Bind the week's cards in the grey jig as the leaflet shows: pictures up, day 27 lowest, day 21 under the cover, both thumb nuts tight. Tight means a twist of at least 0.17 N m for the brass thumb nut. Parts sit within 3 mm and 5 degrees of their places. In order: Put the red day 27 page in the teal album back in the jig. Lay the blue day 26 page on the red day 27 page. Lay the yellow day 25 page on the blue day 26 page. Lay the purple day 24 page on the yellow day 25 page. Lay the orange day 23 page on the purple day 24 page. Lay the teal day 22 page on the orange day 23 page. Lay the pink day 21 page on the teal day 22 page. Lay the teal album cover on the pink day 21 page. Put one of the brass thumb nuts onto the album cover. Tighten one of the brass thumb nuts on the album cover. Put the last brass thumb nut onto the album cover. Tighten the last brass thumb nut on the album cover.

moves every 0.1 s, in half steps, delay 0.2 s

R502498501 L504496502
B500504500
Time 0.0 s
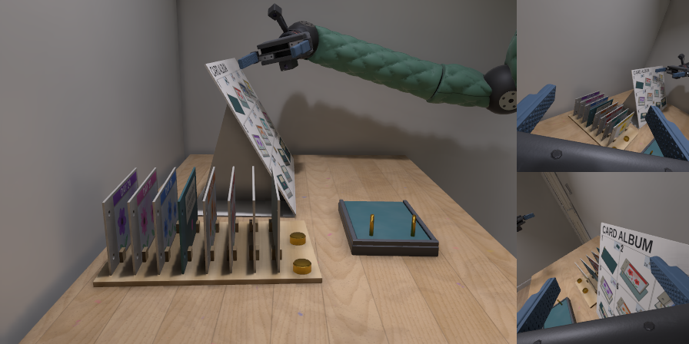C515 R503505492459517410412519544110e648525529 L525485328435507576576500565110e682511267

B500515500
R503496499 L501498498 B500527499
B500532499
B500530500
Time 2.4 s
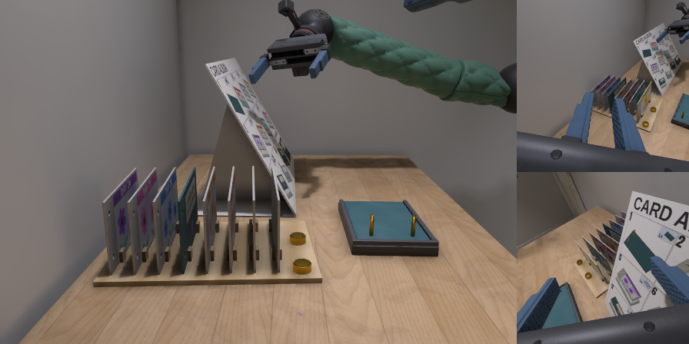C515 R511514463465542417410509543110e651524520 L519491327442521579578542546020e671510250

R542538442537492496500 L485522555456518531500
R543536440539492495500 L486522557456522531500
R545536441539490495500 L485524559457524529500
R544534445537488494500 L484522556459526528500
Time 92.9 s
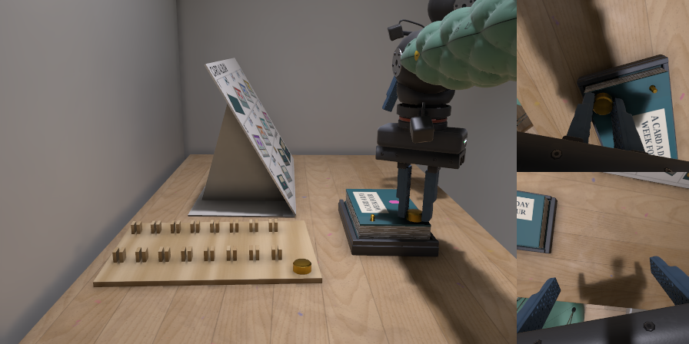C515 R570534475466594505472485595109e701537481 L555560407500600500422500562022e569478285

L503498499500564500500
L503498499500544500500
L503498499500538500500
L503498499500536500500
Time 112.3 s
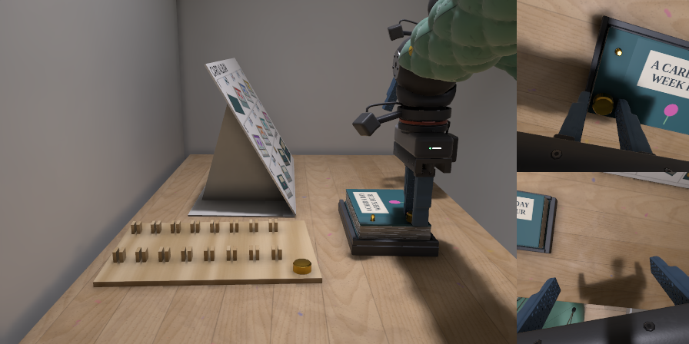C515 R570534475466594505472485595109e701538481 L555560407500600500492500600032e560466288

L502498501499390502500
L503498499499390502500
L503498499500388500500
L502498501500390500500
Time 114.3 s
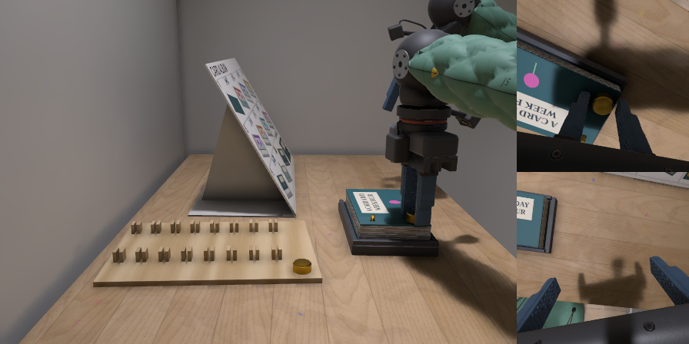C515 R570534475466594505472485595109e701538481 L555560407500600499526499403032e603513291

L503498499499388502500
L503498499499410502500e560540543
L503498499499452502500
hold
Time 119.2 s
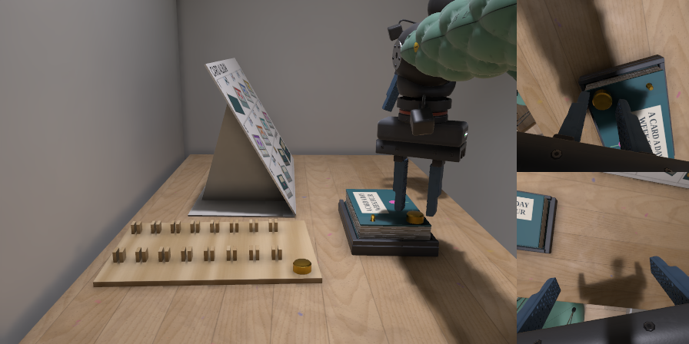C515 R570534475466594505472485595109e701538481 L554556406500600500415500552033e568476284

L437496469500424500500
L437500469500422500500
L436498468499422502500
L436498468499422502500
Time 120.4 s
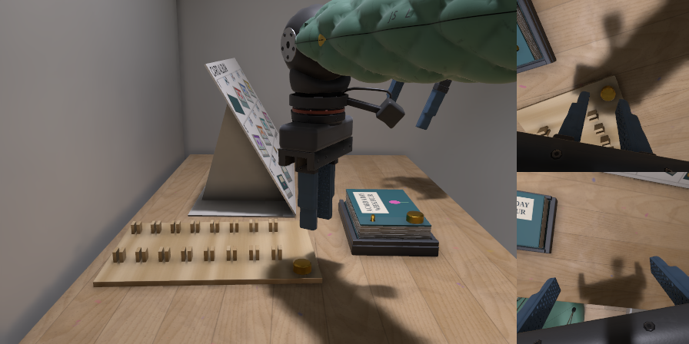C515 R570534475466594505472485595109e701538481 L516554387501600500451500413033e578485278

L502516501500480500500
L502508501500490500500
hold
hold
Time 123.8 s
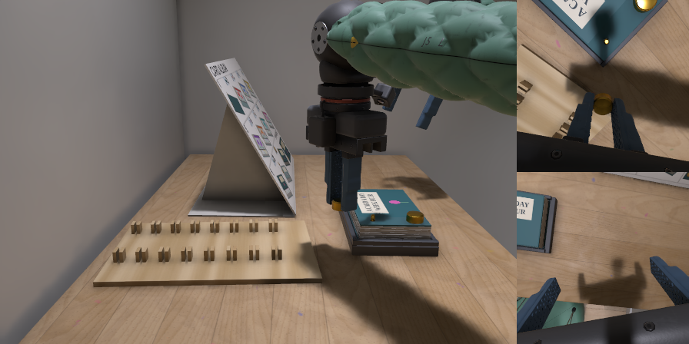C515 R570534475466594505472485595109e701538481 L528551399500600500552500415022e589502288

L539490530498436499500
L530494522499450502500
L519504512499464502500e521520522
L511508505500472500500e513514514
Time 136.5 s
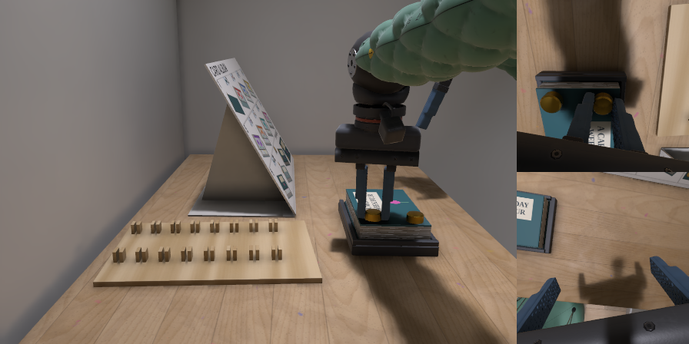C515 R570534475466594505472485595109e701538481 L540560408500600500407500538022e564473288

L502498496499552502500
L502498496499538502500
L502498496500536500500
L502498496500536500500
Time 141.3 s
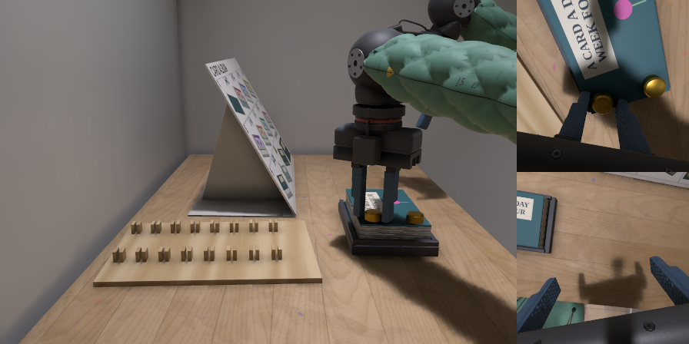C515 R570534475466594505472485595109e701538481 L540559407500600500587500450032e600514297

hold
L501498498500500500468
hold
hold
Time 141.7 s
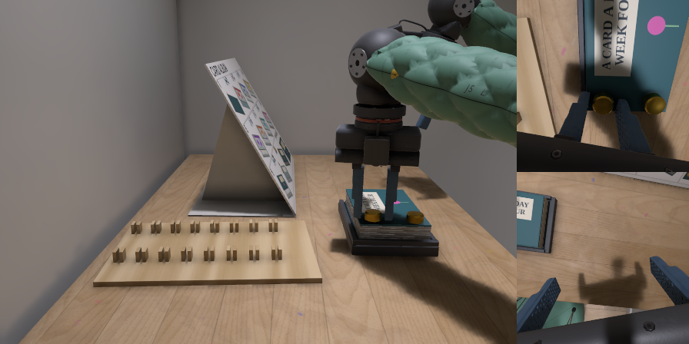C515 R570534475466594505472485595109e701538481 L540560408500600500597500474032e604518300

hold
L503496499500512500500
L503496499500552500500e464472482
L502496501500590500500
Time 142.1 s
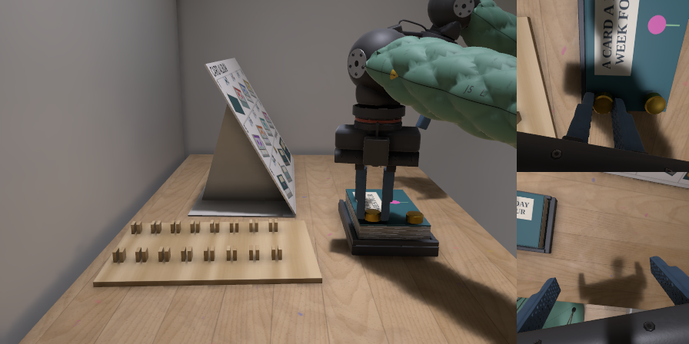C515 R570534475466594505472485595109e701538481 L540560407500600500597500474023e604518300

L503498499500608500500e437444470
L503498499500610500500
L503498499500610500500
L503498497500612500500e445442481
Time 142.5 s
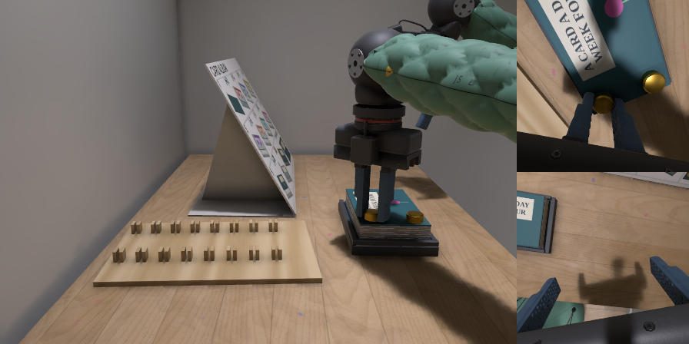C515 R570534475466594505472485595109e701538481 L540560408500600500568500426023e594509294

L503498497500612500500
L503498497500610500500
L503498497498610499500e450446494
L503498497498610499500
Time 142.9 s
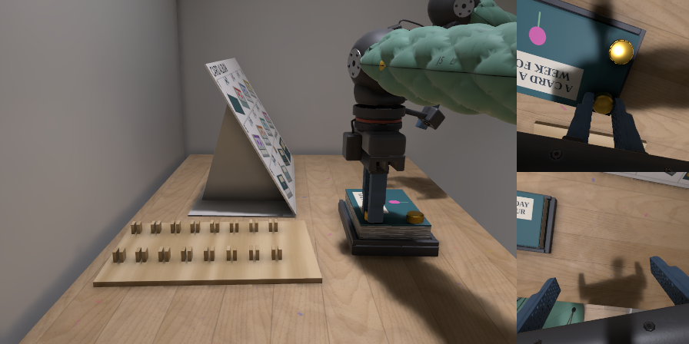C515 R570534475466594505472485595109e701538481 L540560408499600500491500400023e583497289

L503498497498610499500
L504498495498610499500e457448499
L504498495500612500500
L502498494500612500500
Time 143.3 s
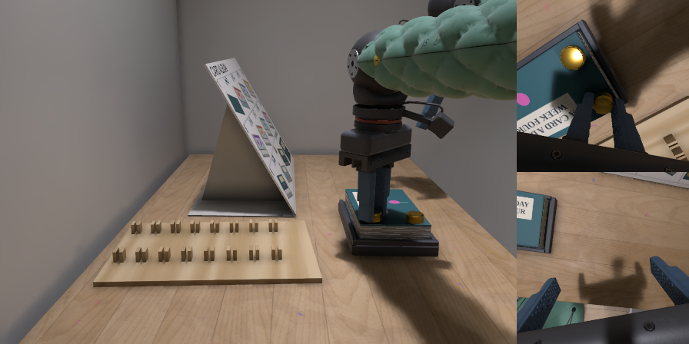C515 R570534475466594505472485595109e701538481 L540560408500600500421500439023e574487288

L502498494498610499500e462448507
L502498494497610501500
L502498496499610502500
L500498496499602502500
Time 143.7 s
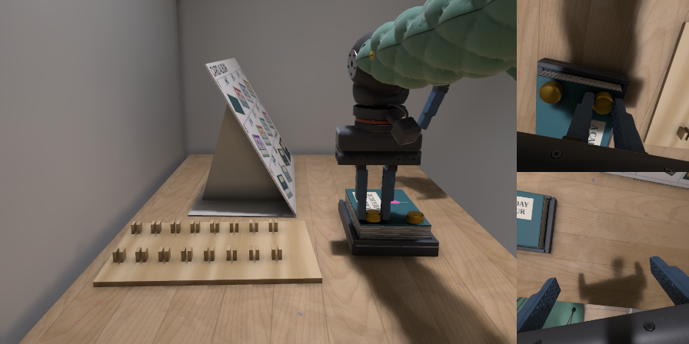C515 R570534475466594505472485595109e701538481 L540560408500600501402500518023e566475288

L500498496499576502500e474462510
L500498496499548502500
L500498496499538502500
L500498496499538502500
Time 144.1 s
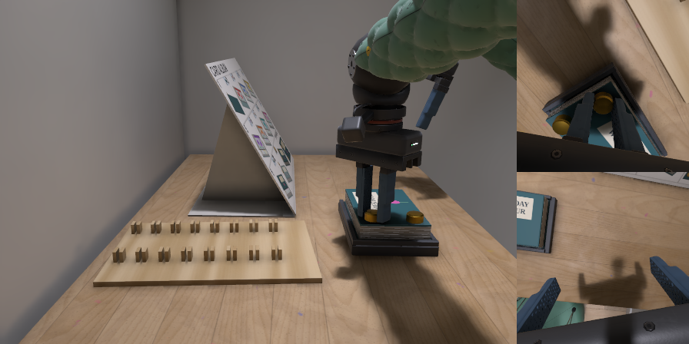C515 R570534475466594505472485595109e701538481 L541560408500600500438500578023e559466289

L500498496499536502500
L500498496499544502500
L500498496500570500500
L499498497500596500500
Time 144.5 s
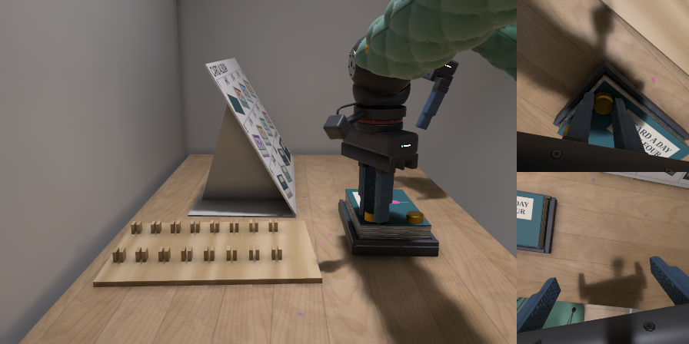C515 R570534475466594505472485595109e701538481 L541560408500600500462500593023e557463290

L499498497499608502500e472452520
L499498497499610502500
L499498497500608500500
L501498498500598500500
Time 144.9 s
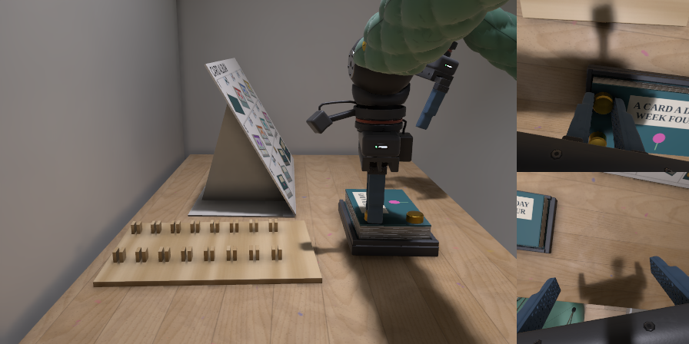C515 R570534475466594505472485595109e701538481 L541560408500600500527500596023e553455293

L501498498499562502500
hold
hold
L501498498500500500510
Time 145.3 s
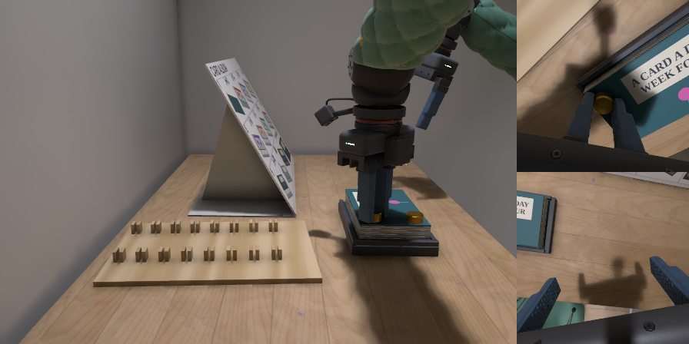C515 R570534475466594505472485595109e701538481 L540560408500600500580500560022e549447296

hold
hold
hold
hold
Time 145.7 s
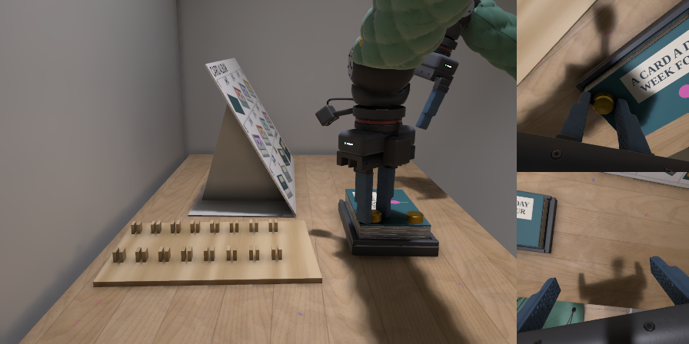C515 R570534475466594505472485595109e701538481 L540560407500600500581500559032e549447296

L502498501500472500500
L502498501500428500500e512528492
L503498499500400500500
L503496499499390502500
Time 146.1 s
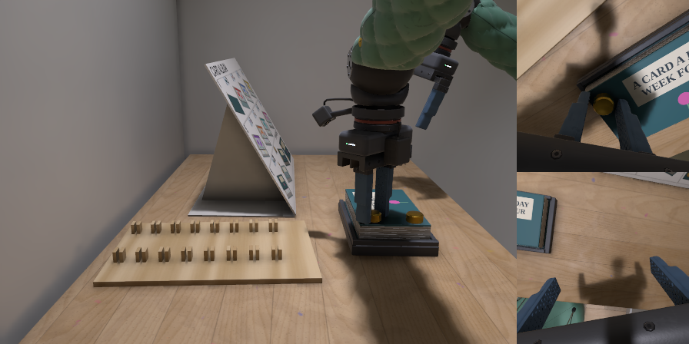C515 R570534475466594505472485595109e701538481 L540560408500600500571500571032e549448296

L503498499499390502500
L503498499500388500500
L503498499500392500500e524544491
L503498499499390502500
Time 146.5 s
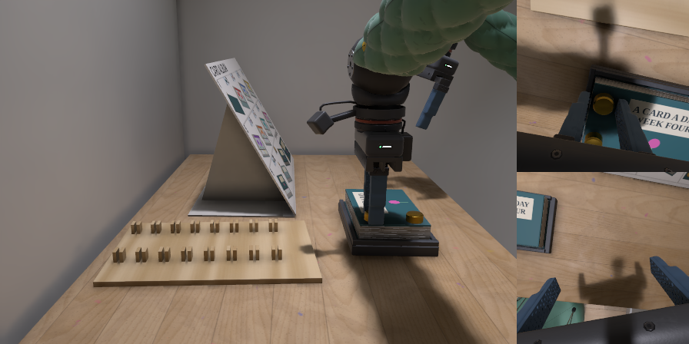C515 R570534475466594505472485595109e701538481 L540560407500600500496500600032e554457292

L502498501499390502500
L502498501500390500500
L500498500500390500500e530546496
L501498498499390502500
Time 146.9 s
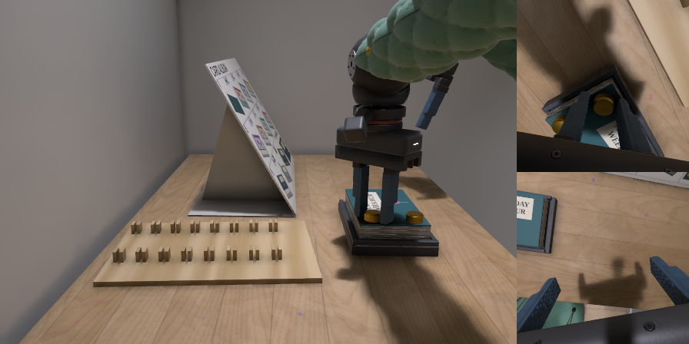C515 R570534475466594505472485595109e701538481 L540560408500600500424500565032e560467289

L503498499499388502500
L504498500500390500500
L502498501500410500500e525538502
L502498501500438500500
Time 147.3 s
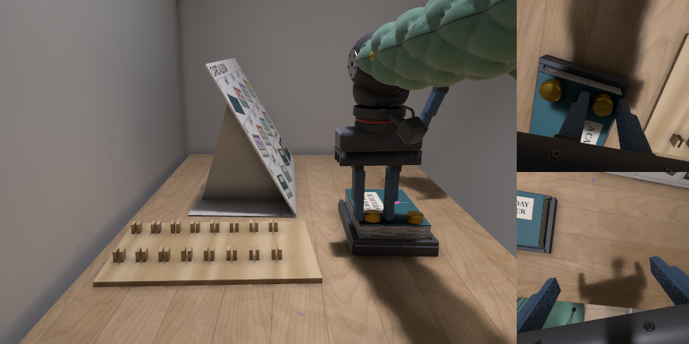C515 R570534475466594505472485595109e701538481 L540560407500600500401500488032e567478288

L500496500499458502500
L503498499499464502500
L503498499500466500500
L500498500500464500500
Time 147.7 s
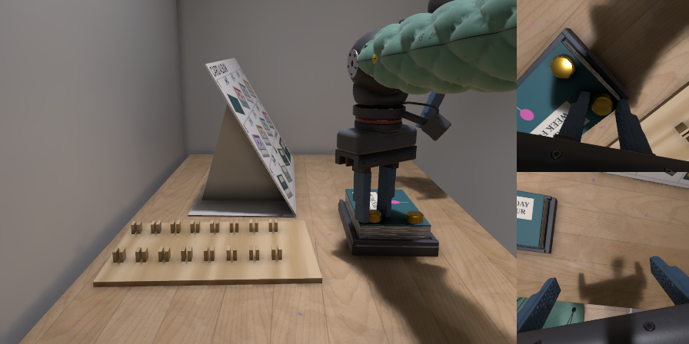C515 R570534475466594505472485595109e701538481 L540560407500600500417500445032e572484288

L502498501500446500500
L503498499500416500500e529538508
L503498499500398500500
L502498501499392502500
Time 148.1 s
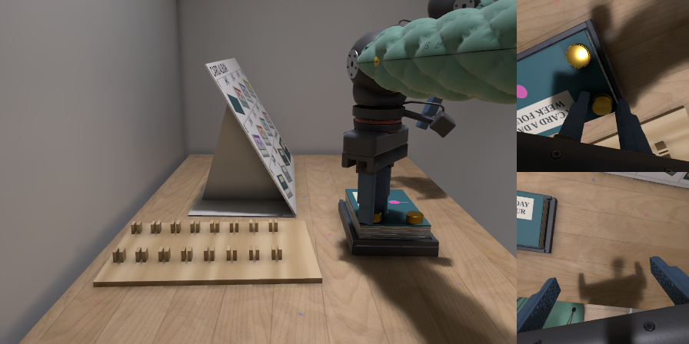C515 R570534475466594505472485595109e701538481 L540560407500600500443500418032e576489288

L502498501499392502500e545550517
L502496501500392500500
L503498499500392500500
L503500499499390502500e550554526
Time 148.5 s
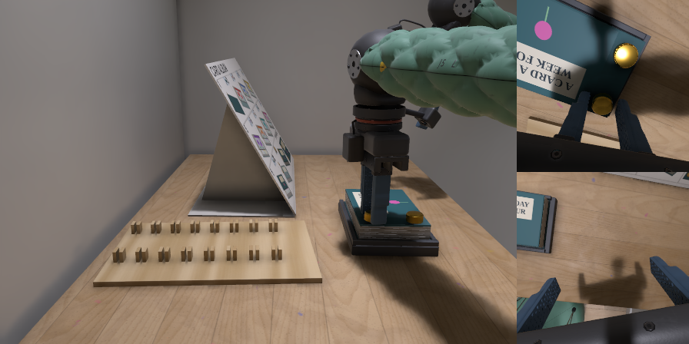C515 R570534475466594505472485595109e701538481 L540560408500600500521500402032e585500290

L502498501499388502500
L500496500499390502500
L503498499500420500500e539536530
L503498499500462500500
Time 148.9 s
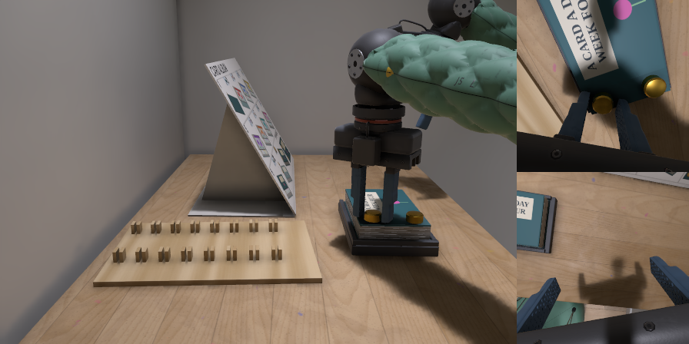C515 R570534475466594505472485595109e701538481 L540560407500600500586500449032e597512295

L500498500499492502500
L502498501499500502467
hold
hold
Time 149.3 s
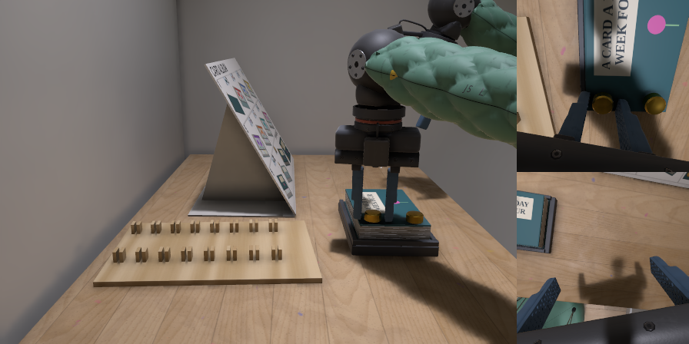C515 R570534475466594505472485595109e701538481 L540560407500600500597500474032e603517299

hold
L503498499500502500500
L503498499500530500500
L503498499500574500500
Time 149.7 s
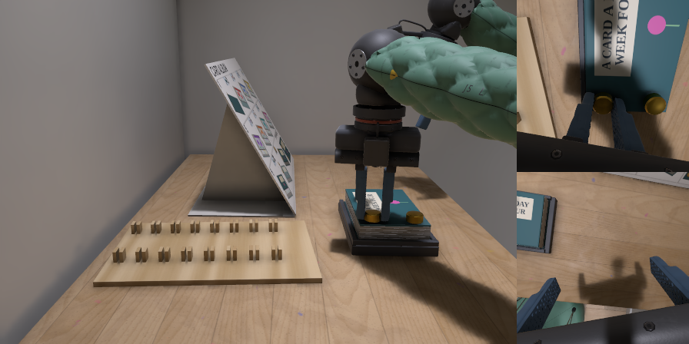C515 R570534475466594505472485595109e701538481 L540560407500600500597500474022e603517299

L503498499500602500500e438448471
L503498499500610500500
L503498499500608500500
L503498499500612500500e443442480
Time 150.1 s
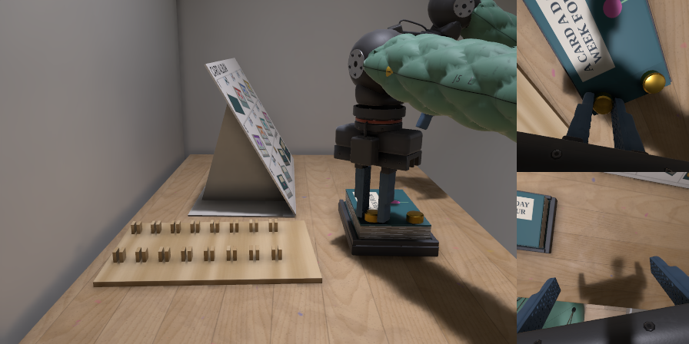C515 R570534475466594505472485595109e701538481 L540560408500600500568500427022e595510295

L503498499500612500500
L503498497500610500500
L503498497500608500500e453446493
L503498497500610500500
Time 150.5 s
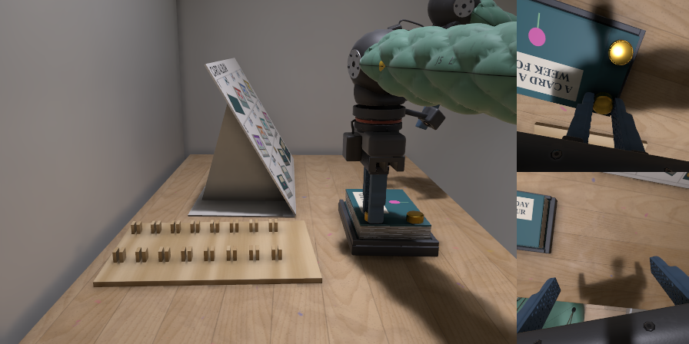C515 R570534475466594505472485595109e701538481 L540560408500600500491500400022e584498290

L503498497498608499500
L503498497498610499500
L502498496500610500500e455446502
L502498496500610500500
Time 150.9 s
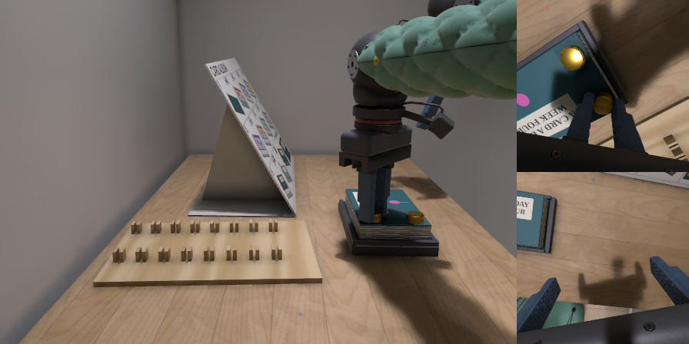C515 R570534475466594505472485595109e701538481 L540560408500600500421500439022e575487288

L502498496499610502500
L502498496499610502500
L502498496499592502500e467456510
L502498496499560502500
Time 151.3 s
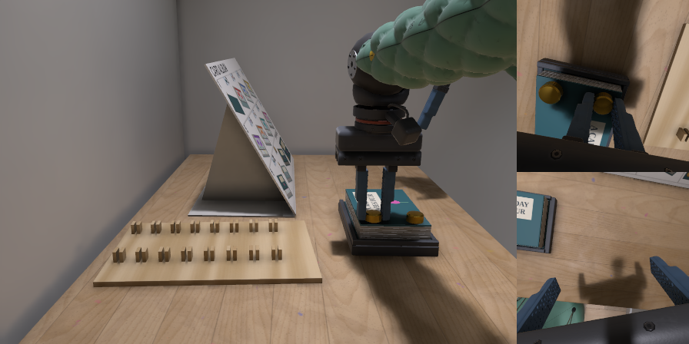C515 R570534475466594505472485595109e701538481 L540560408500600501402500518022e566476288

L502498496499542502500
L500498496500536500500
L500498496500536500500
L500498496499536502500
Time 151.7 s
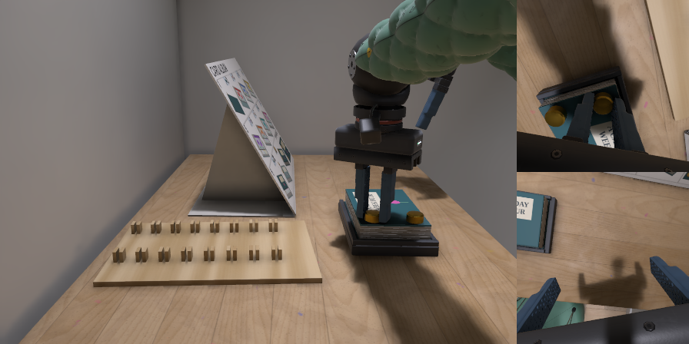C515 R570534475466594505472485595109e701538481 L540560408500600500419500559022e561469289

L500498496499556502500
L500498496499584502500
L500498496499602502500e471454518
L499498497499608502500
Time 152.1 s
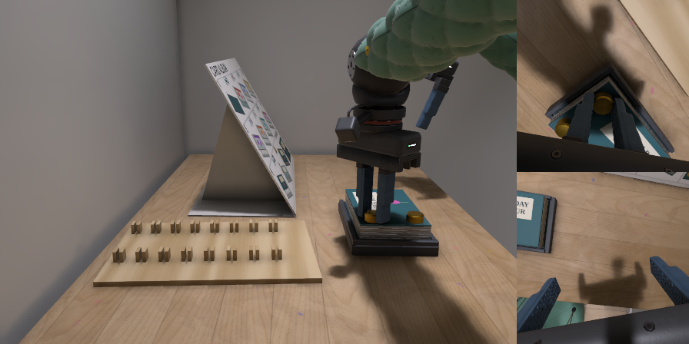C515 R570534475466594505472485595109e701538481 L541560408500600500448500585022e559465289

L501498498499608502500
L501498498499610502500
L501498498500610500500
L501498498500612500500e474452526
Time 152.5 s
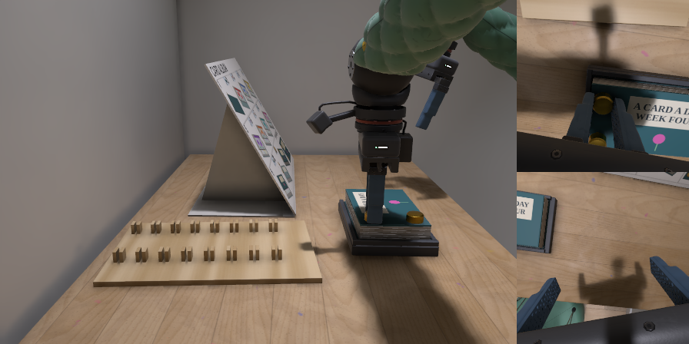C515 R570534475466594505472485595109e701538481 L541560408500600500525500597022e553456293

L501498498499580502500
L501498498499538502500
hold
hold
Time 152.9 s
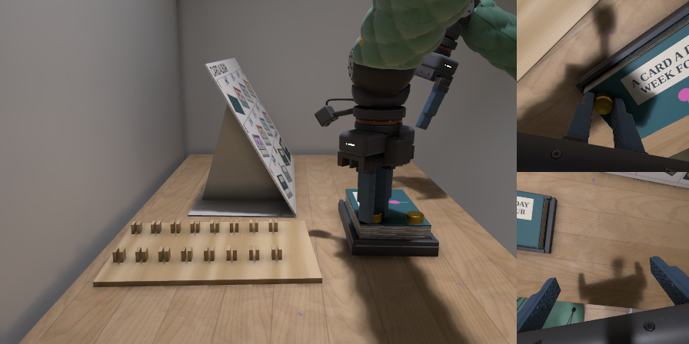C515 R570534475466594505472485595109e701538481 L540560408500600500580500559022e548446297

L501498498500500500510
hold
hold
hold
L503498499500490500500
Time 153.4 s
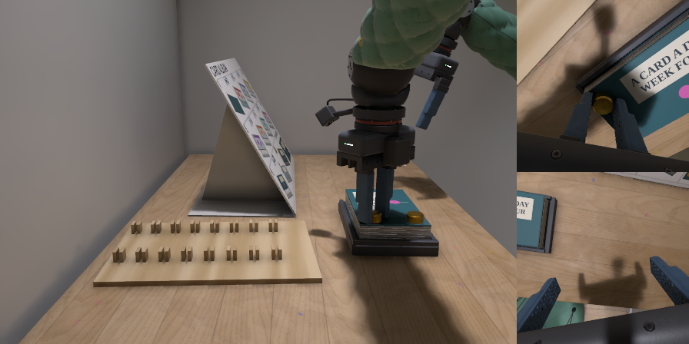C515 R570534475466594505472485595109e701538481 L540560408500600500581500559032e548446297

L503498499500450500500
L503498499499410502500
L503498499499394502500
L502498501500390500500e522546490
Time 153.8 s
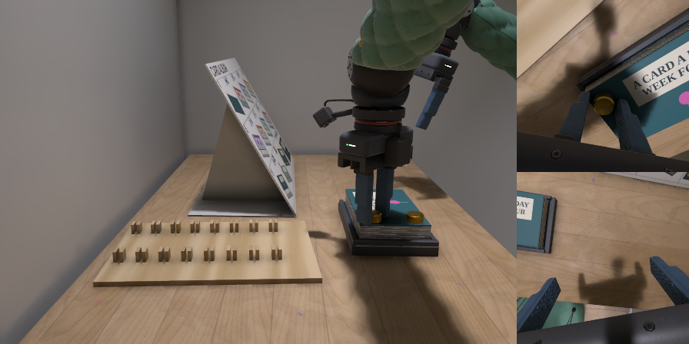C515 R570534475466594505472485595109e701538481 L540560407500600500570500571032e549448296

L502498501500388500500
L502498501499390502500
L503498499499390502500
L503498499500392500500
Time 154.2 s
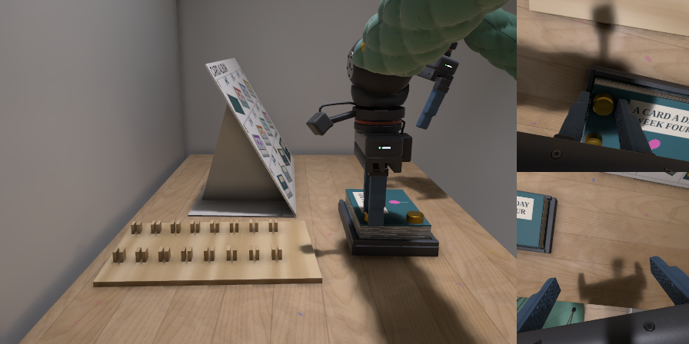C515 R570534475466594505472485595109e701538481 L540560408501600500496500600032e554458292

L503498499500392500500e527544492
L503498499499390502500
L500498500499390502500
L503498499500398500500
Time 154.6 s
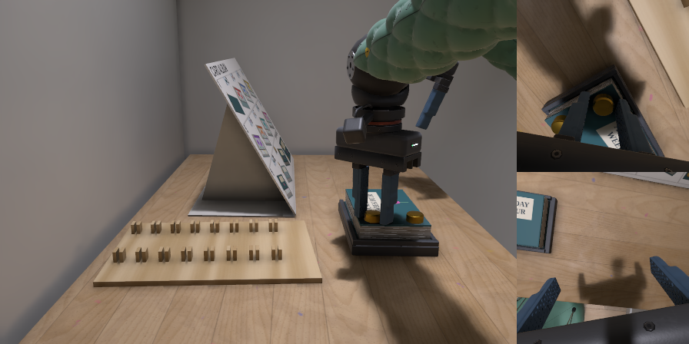C515 R570534475466594505472485595109e701538481 L540560407501600500424501565032e561468289

L503498499500424500500e520532500
L502498501500452500500
L500498500499462502500
L502498501499464502500
